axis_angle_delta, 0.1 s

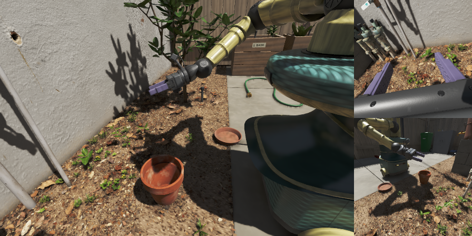R 573 -118 358, 86 43 -28, 39 -90 -18, 81. Camera 314 455 586, 24 -83 -51, -97 -24 -6

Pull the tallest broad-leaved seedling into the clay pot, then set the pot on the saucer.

position: 2.2 0.0 -1.0; rotation: 0.02 0.96 0.28 8.9
